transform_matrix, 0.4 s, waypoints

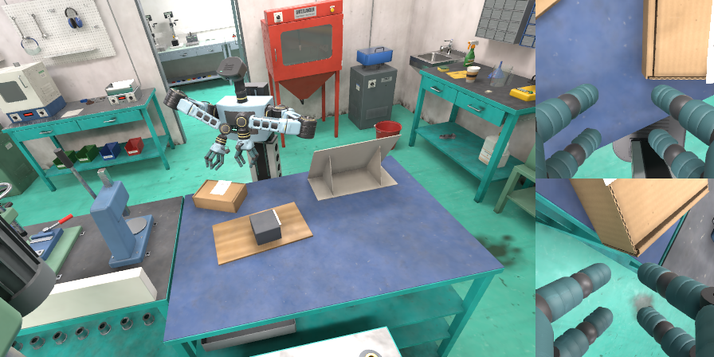R 373 -92 121, 59 -25 -76, 70 -31 64, 17, tips 18 -17 131, 19 17 131, -19 17 131, -19 -17 131. L 414 156 195, 17 1 -98, 2 -100 0, 36, tips 18 26 131, 19 -26 131, -19 -26 131, -19 26 131. Base. Camera 1442 748 936, -73 -35 -58, -34 93 -13
right matrix: 0.401 0.698 0.593 0.373 0.916 -0.311 -0.253 -0.092 0.008 0.645 -0.764 0.121; gripper: 0.017; thumb: 0.018 -0.017 0.131; index: 0.019 0.017 0.131; middle: -0.019 0.017 0.131; ring: -0.019 -0.017 0.131
left matrix: 0.984 0.020 0.175 0.414 0.019 -1.000 0.008 0.156 0.175 -0.004 -0.985 0.195; gripper: 0.036; thumb: 0.018 0.026 0.131; index: 0.019 -0.026 0.131; middle: -0.019 -0.026 0.131; ring: -0.019 0.026 0.131
base: 0.000 0.000 0.000

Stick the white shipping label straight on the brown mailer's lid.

right matrix: 0.075 0.800 0.595 0.402 0.997 -0.059 -0.046 -0.022 -0.002 0.597 -0.802 0.113; gripper: 0.021; thumb: 0.018 -0.019 0.131; index: 0.019 0.019 0.131; middle: -0.019 0.018 0.131; ring: -0.019 -0.019 0.131
left matrix: 0.984 0.020 0.175 0.483 0.019 -1.000 0.008 0.121 0.175 -0.005 -0.985 0.167; gripper: 0.024; thumb: 0.018 0.021 0.131; index: 0.019 -0.020 0.131; middle: -0.019 -0.021 0.131; ring: -0.019 0.021 0.131
